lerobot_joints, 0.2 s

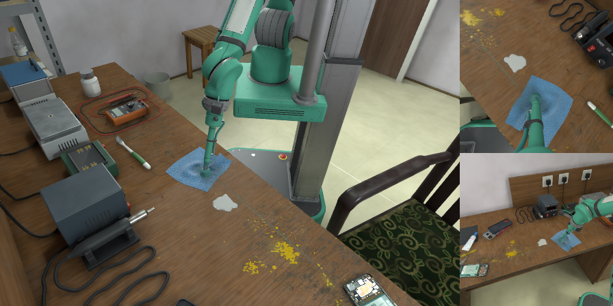R joints -69 -32 93 67 -9 34 136, 246 494 -7, 13 35 -93, 95 21 22, 40. Torso joints 467. Camera 136 1080 609, 5 -75 -66, -100 -8 2
{"j1.pos": -69.4, "j2.pos": -31.5, "j3.pos": 93.5, "j4.pos": 66.7, "j5.pos": -9.1, "j6.pos": 34.2, "j7.pos": 136.3, "grip.pos": 100, "t1.pos": 466.9}

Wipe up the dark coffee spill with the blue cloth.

{"j1.pos": -65.1, "j2.pos": -34.2, "j3.pos": 93.8, "j4.pos": 69.9, "j5.pos": -8.3, "j6.pos": 33.7, "j7.pos": 135.7, "grip.pos": 100, "t1.pos": 466.7}
